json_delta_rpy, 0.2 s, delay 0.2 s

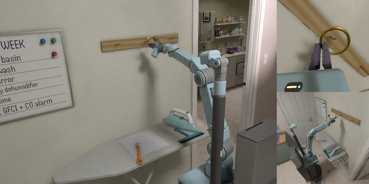R 655 30 1544, 95 26 18, 1 -58 82, 6. Camera -638 924 1688, 82 -49 -30, -53 -85 -7

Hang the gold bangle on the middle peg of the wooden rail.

{"arm": {"position": {"x": 21.0, "y": -4.4, "z": -5.7}, "grip": 0.00}}
